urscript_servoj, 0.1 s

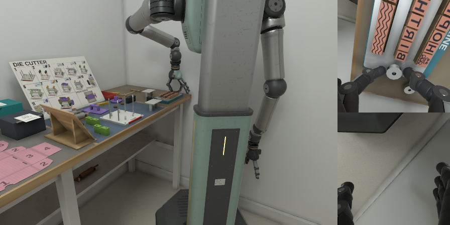R joints -17 10 -2 46 -6 -28 2, 150 -334 433, 1 -5 -100, 99 11 0, 126, tips 0 -75 145, 23 74 147, 0 74 147, -23 74 147. L joints 80 28 -107 98 -67 -15 47, 493 108 860, 7 -3 -100, 38 92 0, 27, tips 0 24 145, 23 -91 138, 0 -20 146, -23 -91 138. Torso joints 816. Base. Camera -908 322 1207, 93 -11 -34, -11 -99 2
servoj([-0.2912, 0.1700, -0.0400, 0.7978, -0.1119, -0.4906, 0.0355]) # right
rq_move(0) # right
set_thumb([0.000, -0.075, 0.145]) # right
set_index([0.023, 0.074, 0.147]) # right
set_middle([0.000, 0.074, 0.147]) # right
set_ring([-0.023, 0.074, 0.147]) # right
servoj([1.4023, 0.4805, -1.8604, 1.7175, -1.1722, -0.2590, 0.8172]) # left
rq_move(200) # left
set_thumb([0.000, 0.024, 0.145]) # left
set_index([0.023, -0.091, 0.138]) # left
set_middle([0.000, -0.020, 0.146]) # left
set_ring([-0.023, -0.091, 0.138]) # left
set_torso([0.816])
set_base([0.000, 0.000, 0.0000])

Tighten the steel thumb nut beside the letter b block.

servoj([-0.2903, 0.1698, -0.0403, 0.7954, -0.1115, -0.4889, 0.0352]) # right
servoj([1.3724, 0.4360, -1.8017, 1.6244, -1.2705, -0.1999, 1.1638]) # left
rq_move(204) # left
set_thumb([0.000, 0.022, 0.145]) # left
set_index([0.023, -0.103, 0.129]) # left
set_middle([0.000, -0.018, 0.146]) # left
set_ring([-0.023, -0.102, 0.129]) # left
set_base([0.000, 0.000, -0.0001])
